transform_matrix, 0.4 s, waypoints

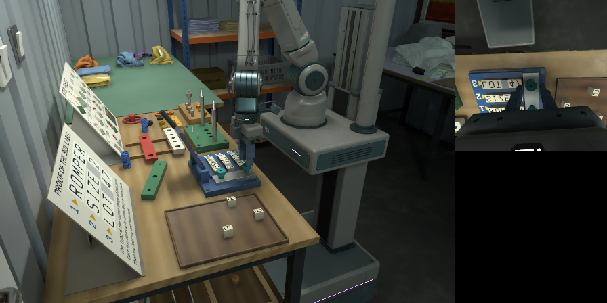R 366 164 78, 0 1 -100, 0 100 1, 36. Base. Camera 760 981 569, -34 -82 -46, -92 39 -1
matrix: -1.000 -0.004 0.001 0.366 -0.004 1.000 0.007 0.164 -0.001 0.007 -1.000 0.078; gripper: 0.036
base: 0.000 0.000 0.000

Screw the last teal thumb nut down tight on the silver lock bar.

matrix: -1.000 -0.002 0.001 0.366 -0.002 1.000 0.008 0.164 -0.001 0.008 -1.000 0.063
